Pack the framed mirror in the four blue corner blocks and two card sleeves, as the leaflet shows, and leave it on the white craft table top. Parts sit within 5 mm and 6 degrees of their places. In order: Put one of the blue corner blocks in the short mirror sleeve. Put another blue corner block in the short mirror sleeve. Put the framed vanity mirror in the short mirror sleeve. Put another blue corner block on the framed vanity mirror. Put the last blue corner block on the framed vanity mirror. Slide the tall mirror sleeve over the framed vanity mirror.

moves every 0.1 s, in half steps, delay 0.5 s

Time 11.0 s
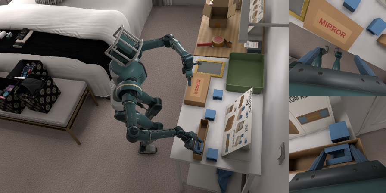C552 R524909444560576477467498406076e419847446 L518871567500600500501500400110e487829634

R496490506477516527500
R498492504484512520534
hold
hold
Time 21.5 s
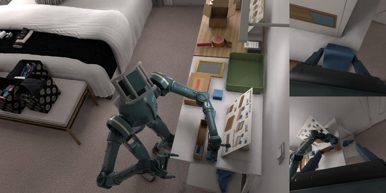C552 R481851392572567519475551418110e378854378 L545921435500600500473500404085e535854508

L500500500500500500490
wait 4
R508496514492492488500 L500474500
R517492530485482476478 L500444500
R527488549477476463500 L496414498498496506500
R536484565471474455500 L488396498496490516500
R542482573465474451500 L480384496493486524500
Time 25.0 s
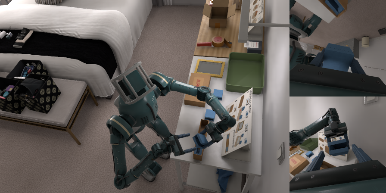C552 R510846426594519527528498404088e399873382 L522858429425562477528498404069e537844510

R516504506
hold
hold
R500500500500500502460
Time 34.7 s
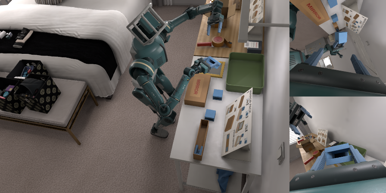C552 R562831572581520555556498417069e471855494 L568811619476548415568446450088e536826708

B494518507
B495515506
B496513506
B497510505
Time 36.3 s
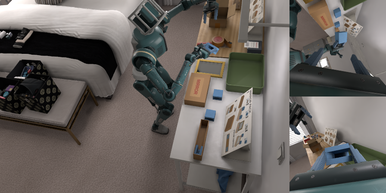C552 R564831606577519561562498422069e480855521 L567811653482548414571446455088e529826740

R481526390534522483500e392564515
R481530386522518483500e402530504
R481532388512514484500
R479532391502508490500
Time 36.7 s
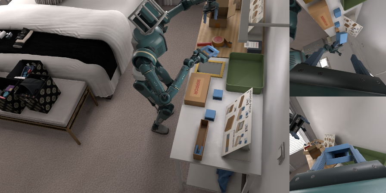C552 R563832597583505556556508417069e469861518 L567811653482548414571446455088e529826740

R479536391494504496500
R478538393488502504500
R480540396482500514500
R480542398475500523500
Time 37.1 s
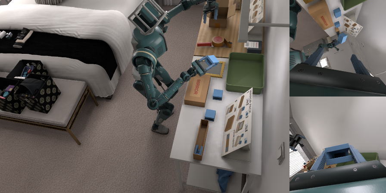C552 R559837574589481542545523414069e446873520 L567811653482548414571446455088e529826740

R480544400473500531500
R484540414477504535500
R486536424481506534500
R486534432483508534500
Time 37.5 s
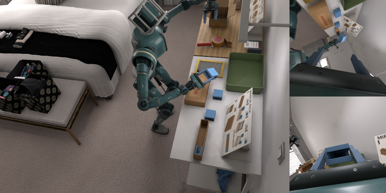C552 R553846548590481539543518411069e430852508 L567811653482548414571446455088e529826740

R488532436485510534500
R487530440487512534500
R487532444489514532500
R485532438487518534500
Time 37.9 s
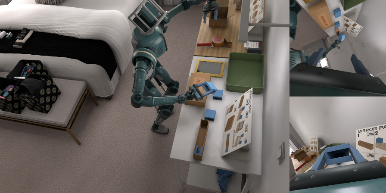C552 R550854529592506539539512408069e426833503 L567811653482548414571446455088e529826740

R484536432487522540500
R482536428489528542500
R480540424489534542500
R480542418487542544500
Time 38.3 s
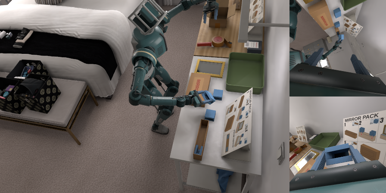C552 R547860514589533531529510405069e425827503 L567811653482548414571446455088e529826740

R480548420489546542500
R478552427493546538500
R483552452499534530500
R491550474504520518500
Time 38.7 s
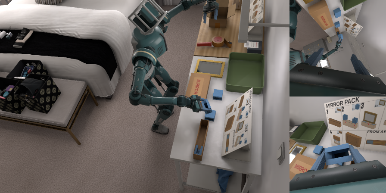C552 R542869498578562510508507401069e427827503 L567811653482548414571446455088e529826740

R494536488504508508500
R496518494504504504500
R500506500
hold
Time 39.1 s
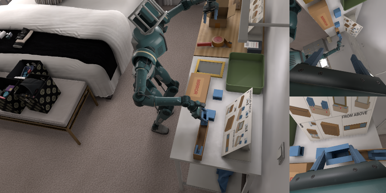C552 R538880482555582485475499403069e435832502 L567811653482548414571446455088e529826740

hold
hold
R502512498500500498500
R504522496502500496500
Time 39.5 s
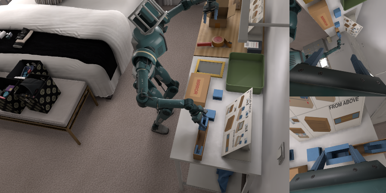C552 R537886479549586483468500405069e437834502 L567811653482548414571446455088e529826740

R504518498500500494500
R502510500498500490500
R498504502496500486500
R496504502494500484500
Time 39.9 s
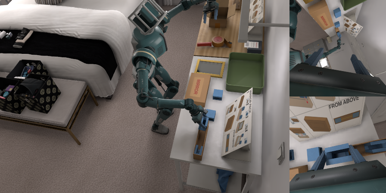C552 R537886479549586484468500405069e437834502 L567811653482548414571446455088e529826740

R494508502494500484500
R492514502496500484500
R494530502
R496548502
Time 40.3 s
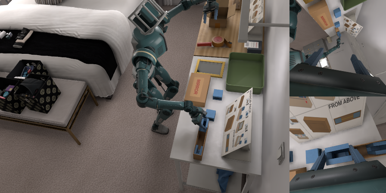C552 R537890479555582483468502405069e435834502 L567811653482548414571446455088e529826740

R498558502
R498560500
R500550500
R500536500
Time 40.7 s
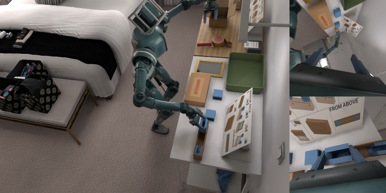C552 R536892479563575480468502405069e431832503 L567811653482548414571446455088e529826740

R500520500
R498510500
hold
hold
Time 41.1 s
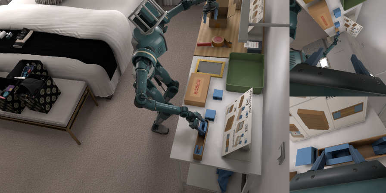C552 R536905479563575480468502405069e432836503 L567811653482548414571446455088e529826740

hold
R500502500500500500510
R500502500500500500507
hold
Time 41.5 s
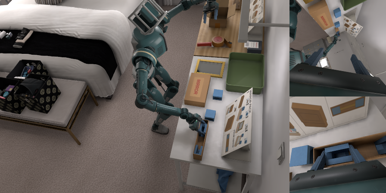C552 R536908479563575480468502405069e434839503 L567811653482548414571446455088e529826740

hold
R498498500506496502500
R494492502516488504500
R490488502526484507500
R490486502534480509500
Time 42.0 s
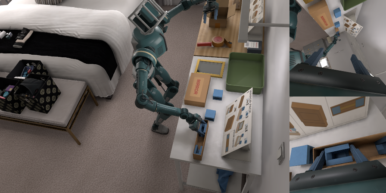C552 R536909479563575480468501405076e434839503 L567811653482548414571446455088e529826740

R494484502538478511500
R496486502538480511500
R494490502536482509500
R494492500534484507500
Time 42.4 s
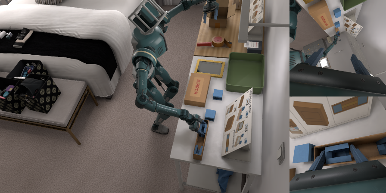C552 R535908479562578490474508404076e434838503 L567811653482548414571446455088e529826740

R496492500524490507534
R500496502510496504500
hold
R498502500500500500500
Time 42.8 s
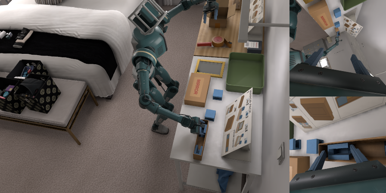C552 R533905479555581521486533407076e439841504 L567811653482548414571446455088e529826740

R498502498
hold
hold
hold
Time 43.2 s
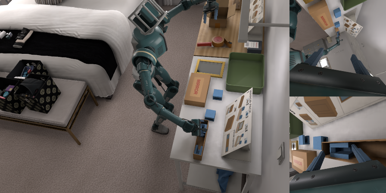C552 R533903479551578536491546412091e447844505 L567811653482548414571446455088e529826740

R502506508
R507514522
R509516532
R509510534
R509504530
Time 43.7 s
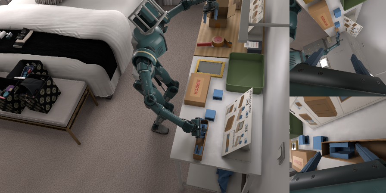C552 R533904479551578536491546412110e447844505 L567811653482548414571446455088e529826740

R509500526
R505500522
R504500512
hold
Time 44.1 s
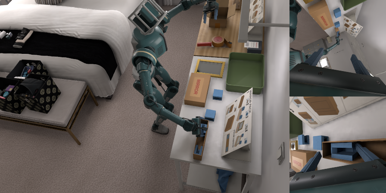C552 R534906483551578536491546412110e446845505 L567811653482548414571446455088e529826740

hold
hold
hold
R492476494 L502522488508506488500
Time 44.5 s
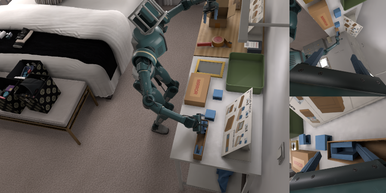C552 R536906489551578536491546412110e444845505 L567811653482548414571446455088e529826740

R484452486 L507548474519512476460
R479436477 L511578460527518469460
R478430483502500500500 L513602452531522463460
R490424518506500502500 L515612448533526463462
R501426558512500506460 L515612448535526467500
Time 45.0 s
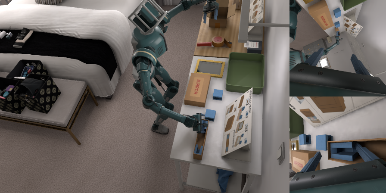C552 R535904489551578536491546412110e444844504 L567813652482550415568444453088e530826739

R512442588514498508460 L515612448533526471500
R520460604512498508460 L515610450531528473500
R523470611512498508460 L515610450533528475500e528510435
R525474613512498508460 L513610450533530475500e526506431
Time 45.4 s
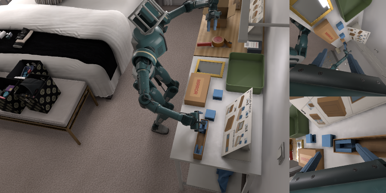C552 R531891487551578536491547412110e439839503 L570830643485569429547442434061e534828733

R525476613512498508467 L513608450531530479500
R525478615512498508500e532508503 L515608452530530481500
R527480613512498506500e538506503 L515608452532530483500
R527480613512498506500e544512505 L513608454532530487500
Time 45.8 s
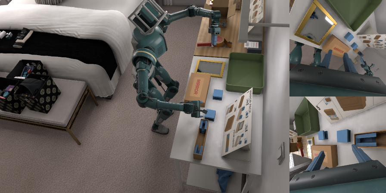C552 R535879510545577545488555417078e437835502 L573858631490589455515457411036e542832717

R525480613510498508500 L513612458530530489500
R527480615510498508500 L513610464526526491500
R527480615510498508500 L509590478516514494500
R527480615510498508500 L502566488506506496500
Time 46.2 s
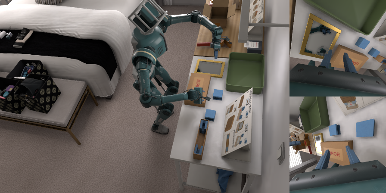C552 R540875532540576551486560421046e442836503 L576879621495597477491476403036e546834704

R525482613510498508500 L502538496
R525482613512498508500 L500518498
R525480611512498508500
R526482607510498508500
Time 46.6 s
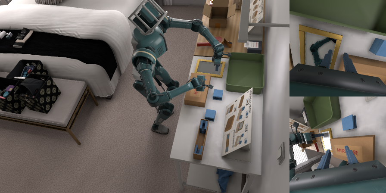C552 R546870557535574558483565426045e454839505 L579903613499600499470499405036e546839682

R522486587508498506500 L500500500
R515490562
R507494536502500500500
R504496516502500500500
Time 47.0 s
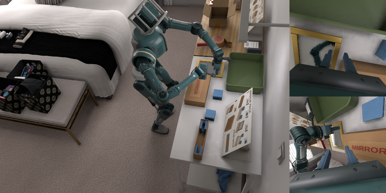C552 R552867583528571564480570431045e470843511 L579910612501600500468500405036e544843678

hold
hold
hold
hold
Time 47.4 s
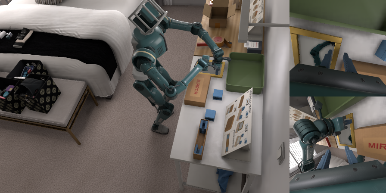C552 R556864600525570567478572434045e483844519 L579910612501600500468500405036e544843678

hold
L500500498
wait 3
L502518502500500502500
L502536504
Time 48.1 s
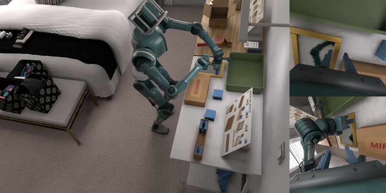C552 R556863601525569568478572435045e485844520 L579910612501600500469500405036e544843677

L500540504
L500532502500498500500
L500528500
L500524500
L502514500
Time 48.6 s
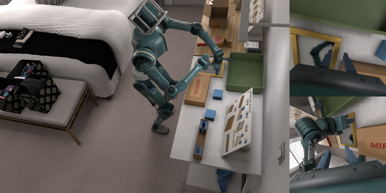C552 R556863601525569568478572435045e484844520 L579913612500600500469500405036e544845677

hold
L500502500
L500502500500500500464
hold
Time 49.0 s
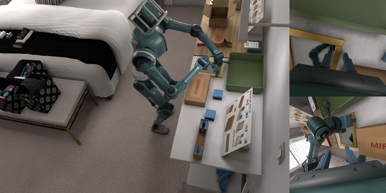C552 R556863601525569568478572435045e484844520 L579920612499600500469500405036e542848675

hold
hold
hold
hold
